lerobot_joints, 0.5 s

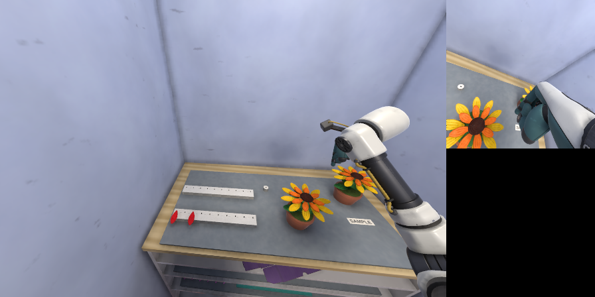R joints 32 61 114 42 -107 46, 445 -498 343, 1 -1 -100, 81 -58 1, 0, tips 21 44 80, 17 48 125, 6 44 74, -10 40 66, -22 39 60. Torso joints 393. Base. Head -10 31. Camera 86 -21 678, 84 -14 -53, -17 -99 0
{"j1.pos": 31.8, "j2.pos": 61.2, "j3.pos": 114.0, "j4.pos": 42.5, "j5.pos": -107.1, "j6.pos": 45.8, "grip.pos": 0, "thumb_x.pos": 20.7, "thumb_y.pos": 43.9, "thumb_z.pos": 80.4, "index_x.pos": 17.2, "index_y.pos": 48.2, "index_z.pos": 124.7, "middle_x.pos": 6.1, "middle_y.pos": 43.6, "middle_z.pos": 74.5, "ring_x.pos": -9.8, "ring_y.pos": 40.4, "ring_z.pos": 66.2, "little_x.pos": -22.1, "little_y.pos": 38.6, "little_z.pos": 59.8, "t1.pos": 393.4, "forward.pos": 0.0, "left.pos": 0.0, "turn_left.pos": 0.0, "pan.pos": -9.9, "tilt.pos": 30.9}

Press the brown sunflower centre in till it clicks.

{"j1.pos": 33.5, "j2.pos": 60.9, "j3.pos": 113.7, "j4.pos": 42.6, "j5.pos": -108.4, "j6.pos": 45.0, "grip.pos": 0, "thumb_x.pos": 19.7, "thumb_y.pos": 40.4, "thumb_z.pos": 98.9, "index_x.pos": 16.2, "index_y.pos": 65.7, "index_z.pos": 127.7, "middle_x.pos": 5.6, "middle_y.pos": 45.0, "middle_z.pos": 86.5, "ring_x.pos": -9.8, "ring_y.pos": 39.4, "ring_z.pos": 73.2, "little_x.pos": -22.1, "little_y.pos": 37.6, "little_z.pos": 62.3, "t1.pos": 393.3, "forward.pos": 0.0, "left.pos": -0.1, "turn_left.pos": 0.0, "pan.pos": -9.8, "tilt.pos": 30.9}
